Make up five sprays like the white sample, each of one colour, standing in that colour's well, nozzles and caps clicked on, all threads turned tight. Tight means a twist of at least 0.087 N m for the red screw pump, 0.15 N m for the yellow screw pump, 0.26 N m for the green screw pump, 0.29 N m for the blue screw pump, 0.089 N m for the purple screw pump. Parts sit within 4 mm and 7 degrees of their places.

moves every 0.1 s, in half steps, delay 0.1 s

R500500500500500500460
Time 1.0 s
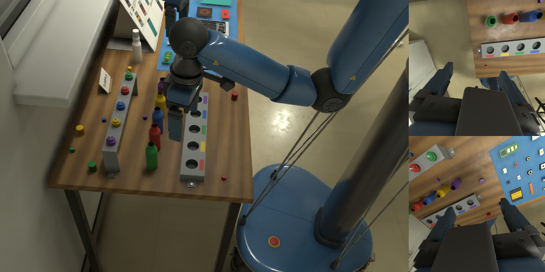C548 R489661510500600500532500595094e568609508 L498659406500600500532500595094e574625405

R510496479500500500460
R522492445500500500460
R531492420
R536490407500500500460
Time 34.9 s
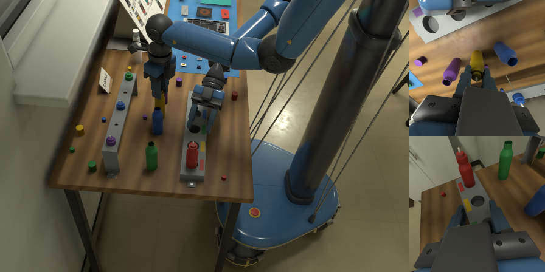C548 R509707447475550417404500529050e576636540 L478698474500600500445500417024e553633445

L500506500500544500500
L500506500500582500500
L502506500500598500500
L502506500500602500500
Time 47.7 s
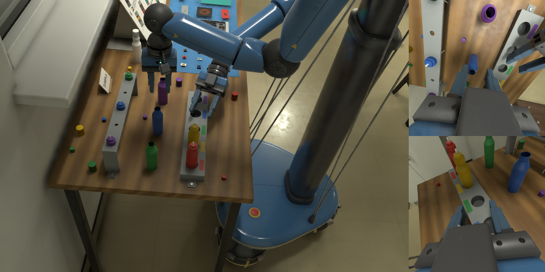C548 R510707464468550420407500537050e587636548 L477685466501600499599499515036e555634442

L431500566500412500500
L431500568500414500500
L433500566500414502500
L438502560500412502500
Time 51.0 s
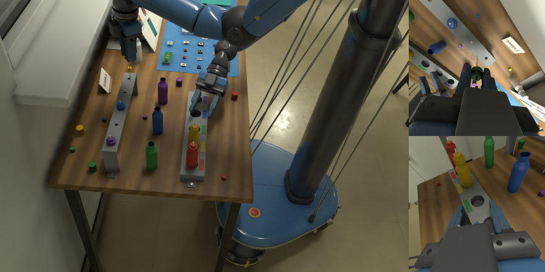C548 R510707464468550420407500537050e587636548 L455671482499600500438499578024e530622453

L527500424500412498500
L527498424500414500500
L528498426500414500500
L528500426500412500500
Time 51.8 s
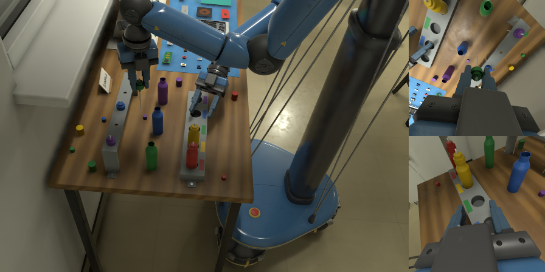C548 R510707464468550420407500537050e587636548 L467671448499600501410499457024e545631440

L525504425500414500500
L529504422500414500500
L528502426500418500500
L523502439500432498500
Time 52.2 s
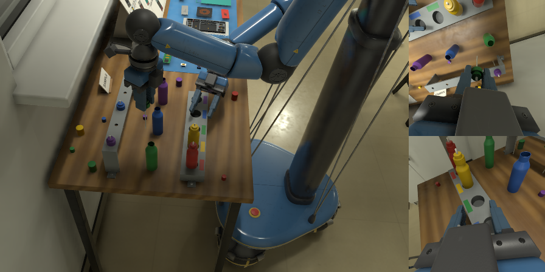C548 R510707464468550420407500537050e587636548 L473672431498600500456500410024e551633435

L517502456500452496500
L511502477500474498500
hold
hold
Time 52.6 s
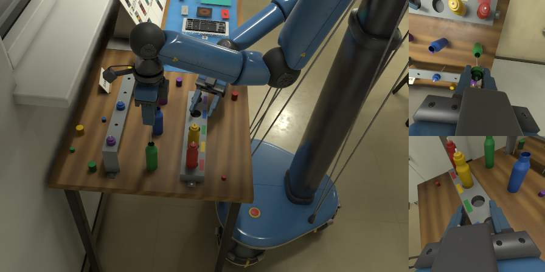C548 R510707464468550420407500537050e587636548 L477672421500600500493500400024e554633433

hold
hold
hold
hold
L498536500
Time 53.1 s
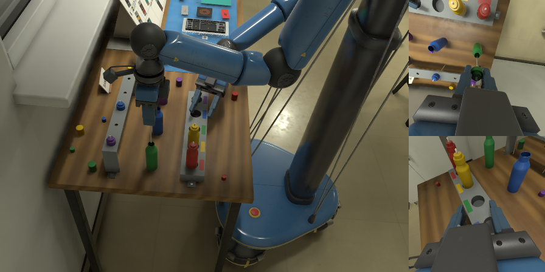C548 R510707464468550420407500537050e587636548 L477672421500600500493500400024e554633433

L498572500500500498500
L500588500
L500586500
L500566500
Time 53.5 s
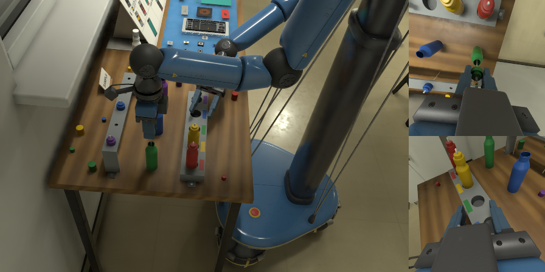C548 R510707464468550420407500537050e587636548 L477685421501600500493500400024e555634433

L500542500
L500528500
L500524500
L500514500
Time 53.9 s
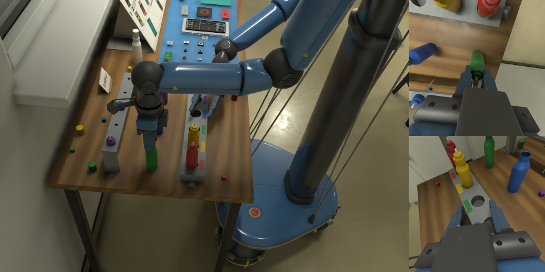C548 R510707464468550420407500537050e587636548 L477697421501600500493500400024e555634433

hold
hold
hold
L500508500500544500500
L500508500500586500500
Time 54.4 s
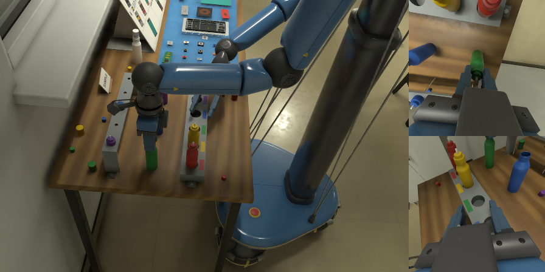C548 R511707464468550420407500537050e587636548 L477698421500600500493500400024e555634433

L502508500500600500500
L500508498500602500500
L500508498500604500500
L500508498500604500500
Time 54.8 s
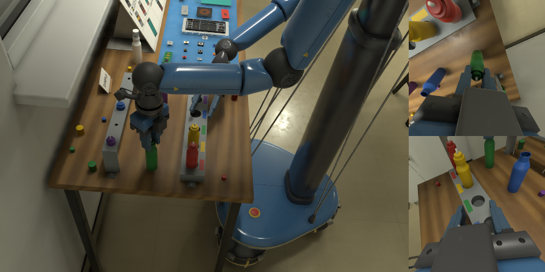C548 R511707464468550420407500537050e587636548 L477698421500600500430500429024e555634433

L500508500500604500500
L500508500500602500500
L500508498500602500500
L500508498502604500500
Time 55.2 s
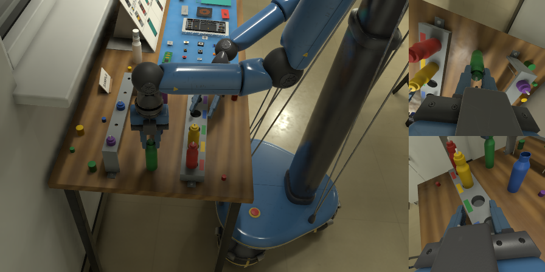C548 R511707464468550420407500537050e587636548 L477698421501600500400501498024e555634433

L500508500500604502500
L500508500500604502500
L500508500500604500500
L500508500500602500500
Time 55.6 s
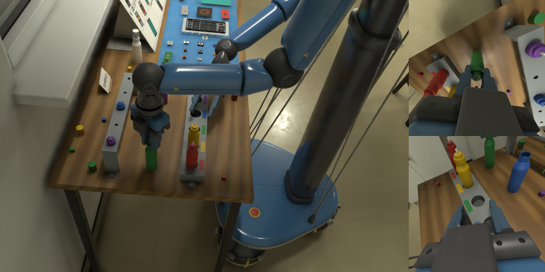C548 R511707464468550420407500537050e587636548 L477698421500600500421500562024e555634433

L500508500500602500500
L500508500500604500500
L500508500502604500500
L500508500502604500500
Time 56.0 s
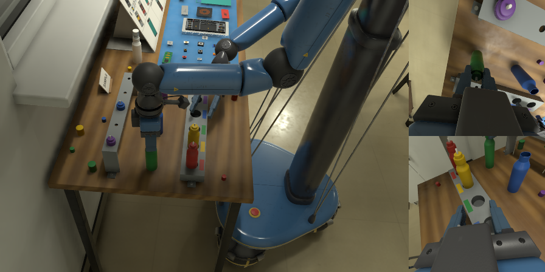C548 R511707464468550420407500537050e587636548 L477698421500600500497500600024e555634433

L500508500500604500500
L500508500500602500500
L500508500502602500500
L500508500502604500500
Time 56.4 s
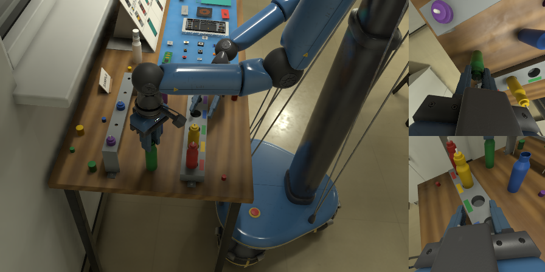C548 R511707464468550420407500537050e587636548 L477698421500600500568500573024e555634433

L500508502500604500500
L502508502500602500500
L502508500502602500500
L502508500502604500500
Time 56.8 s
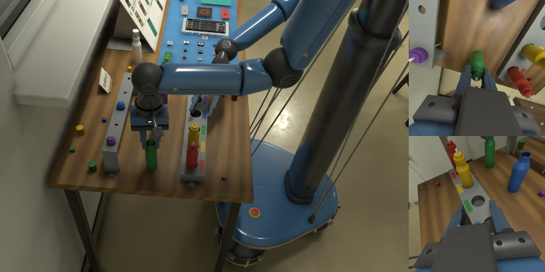C548 R511707464468550420407500537050e587636548 L476698421500600499600500504024e555634433

L502508500500604500500
L502508500500604500500
L500508500500602500500
L500508500500596500500
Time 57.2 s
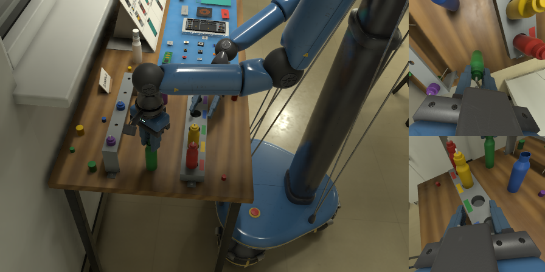C548 R511707464468550420407500537050e587636548 L477698421500600500574500433024e555634433

L502508500500560500500
L502508500500522500500
hold
hold
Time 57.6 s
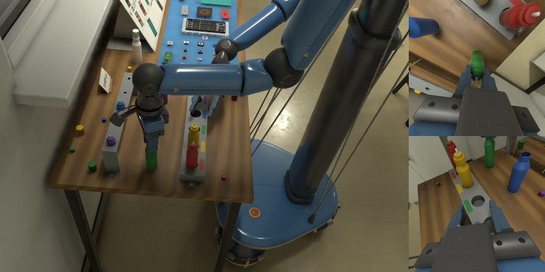C548 R511707464468550420407500537050e587636548 L477698421500600500537500407024e555634433

L502488502500480500500
L504472504500458500500
L505468507500438500500
L512476515502422500500
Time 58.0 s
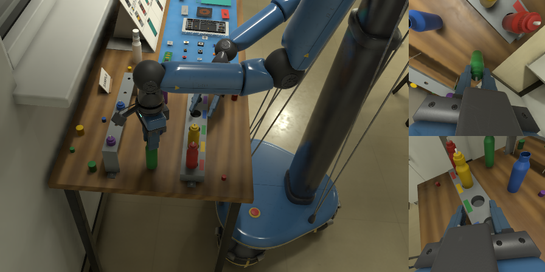C548 R510707464468550420407500537050e587636548 L477695421499600500550500414024e556634433

L516482520502414500500
L519484524500414500500
L519488528500414500500
L521490528502414500500
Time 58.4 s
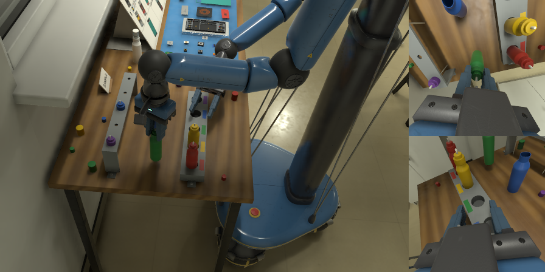C548 R510707464468550420407500537050e587636548 L480691426499600500591501459024e560635434

L522490530502412500500
L522490532502412500500
L522490532502414500500
L524492529502414500500
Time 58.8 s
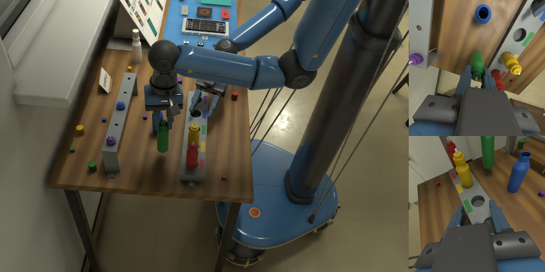C548 R510707464468550420407500537050e587636548 L485689432499600500597501525024e565636436

L524492529502414500500
L524492529502412500500
L522492530502412500500
L524494529502414498500
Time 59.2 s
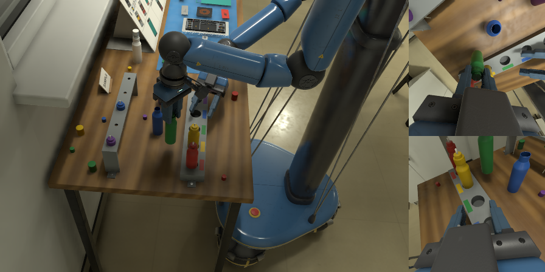C548 R510707464468550420407500537050e587636548 L490687439498600500561501579024e570636436

L524494529502414500500
L526496529502414500500
L525496527502412500500
L525496525502412500500
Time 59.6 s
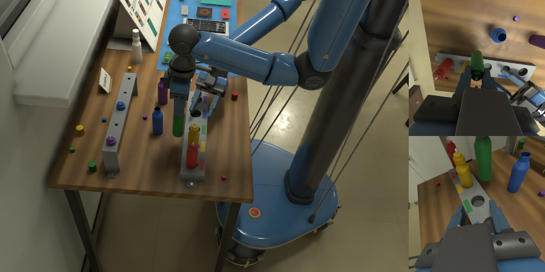C548 R510707464468550420407500537050e587636548 L496686445499600500499500600024e575636436

L527500527502414498500
L527504527502414498500
L529508525502412498500
L529510523500416498500
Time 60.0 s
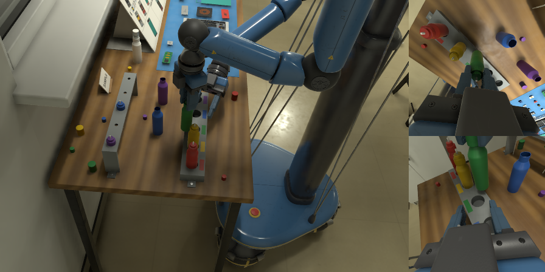C548 R510707464468550420407500537050e587636548 L501685450499600500445500583024e580636436

L522510520500432500500
L516510514500450500500
L509506507502472500500
hold
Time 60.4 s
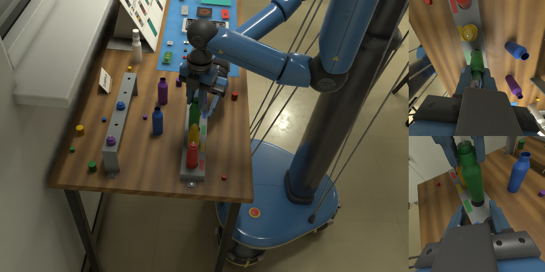C548 R510707464468550420407500537050e587636548 L506688455500600500407500537024e583636434

hold
hold
R494500485 L500512500
R488502469500502500500 L500524502498500500500
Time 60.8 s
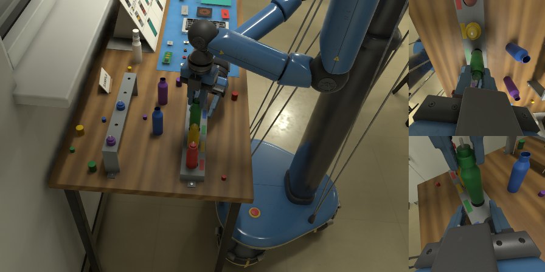C548 R510707464468550420407500537050e587636548 L507688455500600501406500533024e584636434

R483504462 L500530502
R486504463 L500530500
R486502465 L502530500
R489502471 L502526500
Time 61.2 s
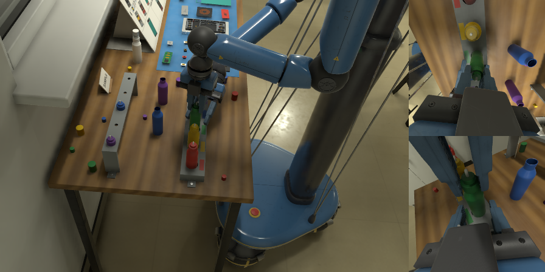C548 R508708457467550420407500538050e581636544 L507693456500600500406500533024e584636434

R494502483 L500514500
hold
hold
hold
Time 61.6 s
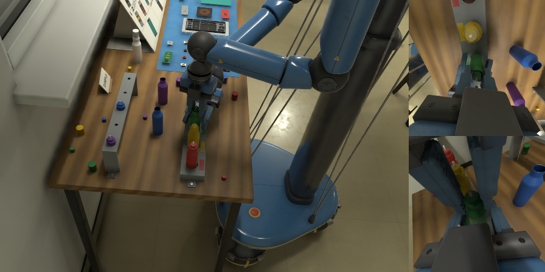C548 R506708452467550420407500538050e577636541 L507697455500600500406500533024e584636434

hold
hold
R500500500500500500460 L500508500500544500500
R500500500500500500460 L500508500500590500500
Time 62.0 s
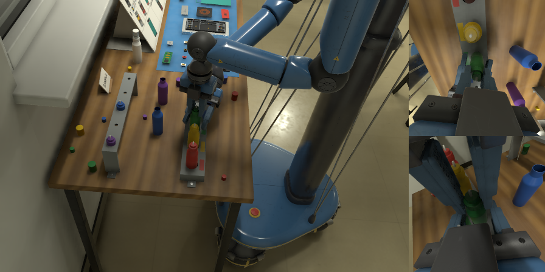C548 R506708452467550420407500538050e578636541 L507697455500600500406500533024e584636434

R500500500500500500460 L500508500500604500500
L500508500502606500500
R498500500500500500460 L500508500502606500500
R502500500500498500465 L500508500500606500500
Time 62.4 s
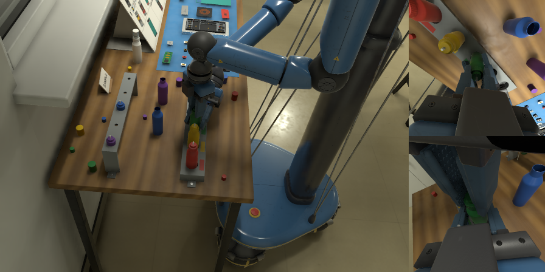C548 R506708452467550420407500538040e578636541 L507697455500600499443501582024e584636434

L500508500500608500500
L500508500500608500500
L500508500500606500500
L500508500500606500500
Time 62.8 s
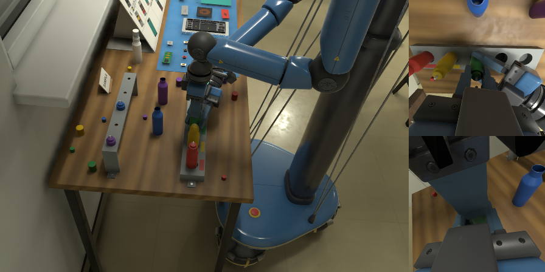C548 R506708452467550420407500538034e578636541 L507697455500600499529501596024e584636434

R502500500500500500500 L498508500502606500500
L500508500502606500500
L500508502500608500500
L500506502500608500500
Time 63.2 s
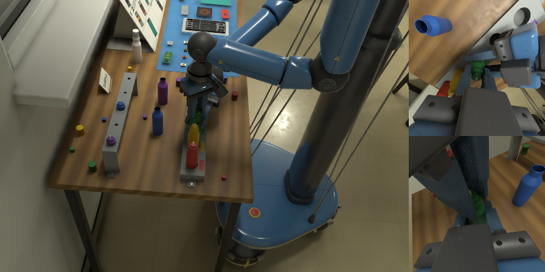C548 R506708452467550420408500538034e578636541 L507697455500600500584500554024e584636434

L500506500500606500500
L500506500500606500500
L500506500500606500500
L500506500500606500500
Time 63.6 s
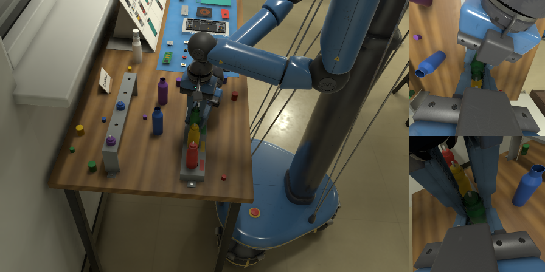C548 R506708452467550420408500538034e578636542 L507697455500600500597500477024e584636434

L500506500500608498500
R500500498 L500506500500608498500
L502506502502608500500
R499500494 L502506502502604500500
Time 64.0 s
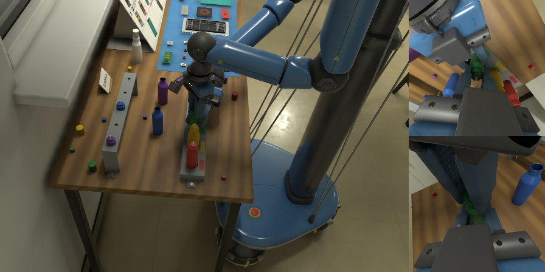C548 R506708453466550420408500539033e578636542 L507697455500600499543499410024e584636434

L500506502502566500500
L498506504502526500500
L498506504
L498506504502506500500
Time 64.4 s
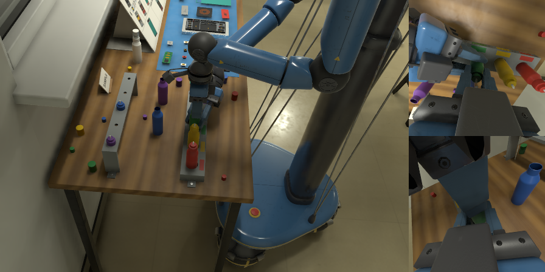C548 R506708453466550420408500540032e578636542 L507697455500600499498499400024e584636434

R501500494500494502518 L498506504502506500512
hold
hold
hold
